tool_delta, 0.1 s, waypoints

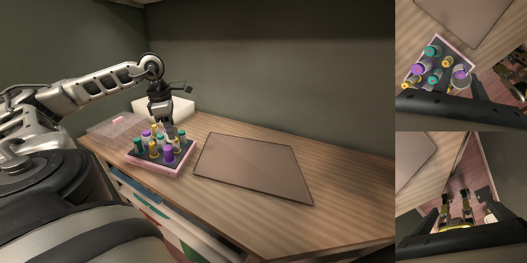R 284 165 23, 0 100 0, 72 0 -70, 110. L -90 256 381, 14 99 2, 11 1 -99, 43. Base. Head 44 34. Camera 435, 0 56 83, 100 0 0

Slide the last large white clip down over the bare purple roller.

R500499500 L475504519500500500496 B500500500 E498501
